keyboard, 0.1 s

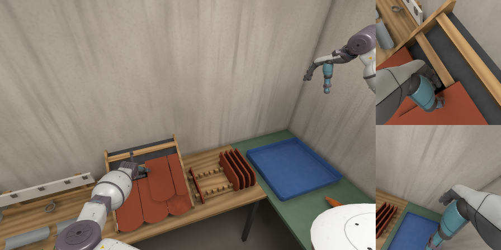R 604 419 835, 0 100 0, -13 0 99, 119, tips 21 -14 152, 30 130 154, 6 130 155. L -328 965 771, 55 65 53, 80 -60 -9, 31, tips 22 -34 153, 30 -84 153, 6 -85 153. Base. Camera 1182, -3 61 79, 100 5 0

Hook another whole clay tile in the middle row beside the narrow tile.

L> d2 r11 s6 q1 j2 x2 middle -1 1 1
